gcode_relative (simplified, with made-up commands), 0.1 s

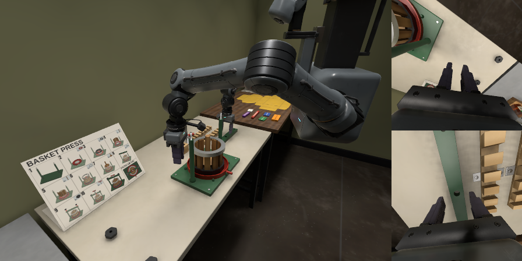R 423 -337 70, 0 -1 -100, 94 -35 0, 58. L 540 310 251, 0 0 -100, 0 100 0, 24. Base. Camera 320 890 664, 23 -87 -44, -97 -24 -2

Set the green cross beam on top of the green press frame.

T1 G91 G1 X-0.5 Y-0.6 Z-13.6 A0.2 B0.0 C0.0 S58.3
